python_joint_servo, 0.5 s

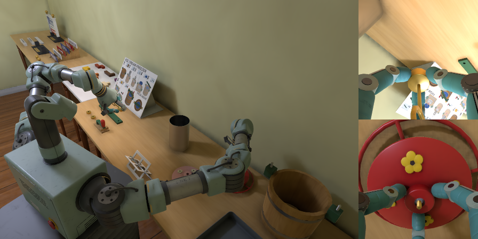R joints 96 43 -99 64 -117 106 -133, 601 -375 61, 0 0 -100, 49 -87 0, 38, tips 0 -26 146, 24 14 146, -23 14 146. L joints 124 49 -92 133 120 -105 91, 454 192 259, 58 -3 -82, -73 44 -53, 23, tips 0 20 146, 16 -9 146, -17 -10 146. Torso joints 255. Base. Camera -204 -610 869, 69 47 -56, 58 -82 2
right.servo_j([1.683, 0.750, -1.730, 1.115, -2.050, 1.855, -2.320])
right.gripper.move(0.038)
right.move_thumb(0.000, -0.026, 0.146)
right.move_index(0.024, 0.014, 0.146)
right.move_middle(-0.023, 0.014, 0.146)
left.servo_j([2.166, 0.852, -1.609, 2.313, 2.102, -1.829, 1.587])
left.gripper.move(0.023)
left.move_thumb(0.000, 0.020, 0.146)
left.move_index(0.016, -0.009, 0.146)
left.move_middle(-0.017, -0.010, 0.146)
torso.move(0.255)
base.move(0.000, 0.000, 0.000)

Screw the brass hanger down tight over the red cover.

right.servo_j([1.754, 0.782, -1.706, 1.329, -2.048, 1.877, -2.264])
right.gripper.move(0.026)
right.move_thumb(0.000, -0.023, 0.146)
right.move_index(0.020, 0.011, 0.146)
right.move_middle(-0.019, 0.011, 0.146)
left.servo_j([2.134, 0.850, -1.635, 2.157, 2.152, -1.821, 1.560])
left.gripper.move(0.008)
left.move_thumb(0.000, 0.015, 0.144)
left.move_index(0.009, -0.006, 0.143)
left.move_middle(-0.011, -0.007, 0.144)
